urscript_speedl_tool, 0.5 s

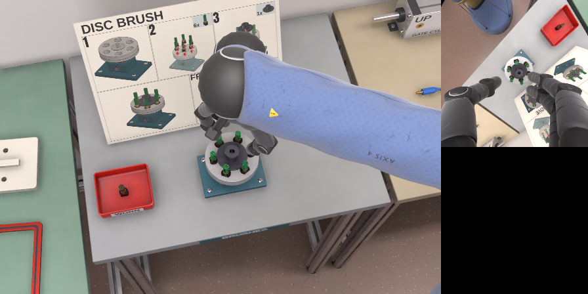R 22 970 448, -1 100 0, -80 0 60, 51, tips 0 -38 176, 15 36 178, -15 36 178. Base. Camera 2098, -1 92 40, 100 1 0

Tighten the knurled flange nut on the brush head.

speedl(in_tool([0.019, -0.019, -0.041, 0.00, -0.01, 0.00]), a=5)
rq_move(169)
set_thumb([0.000, 0.000, 0.000])
set_index([0.000, 0.000, 0.000])
set_middle([0.000, 0.000, 0.000])
set_base([0.000, 0.000, 0.000])
